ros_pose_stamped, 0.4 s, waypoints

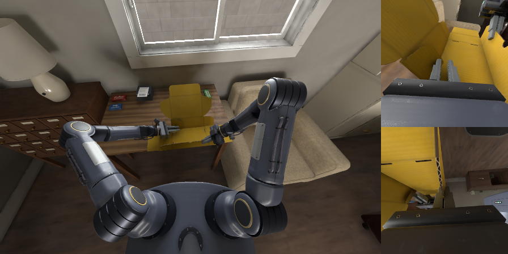R 422 -81 823, -8 74 -67, -99 -12 -1, 3. L 533 88 796, 30 -91 -30, -95 -31 1, 14. Base. Head 0 54. Camera 46 1 1505, 58 0 -81, 0 -100 0
right_pose: {position: {x: 0.4222, y: -0.0806, z: 0.8227}, orientation: {x: -0.688, y: 0.603, z: 0.299, w: 0.273}}
right_gripper: {position: 0.0027}
left_pose: {position: {x: 0.5328, y: 0.0881, z: 0.7960}, orientation: {x: 0.654, y: -0.471, z: 0.478, w: 0.349}}
left_gripper: {position: 0.0144}
base: {forward: 0.0000, left: 0.0000, turn_left: 0.000}
head: {pan: -0.001, tilt: 0.950}

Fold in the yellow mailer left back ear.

right_pose: {position: {x: 0.4215, y: -0.0799, z: 0.8219}, orientation: {x: -0.690, y: 0.600, z: 0.300, w: 0.272}}
right_gripper: {position: 0.0001}
left_pose: {position: {x: 0.5190, y: 0.0994, z: 0.8028}, orientation: {x: 0.653, y: -0.480, z: 0.472, w: 0.348}}
base: {forward: -0.0001, left: 0.0000, turn_left: 0.000}
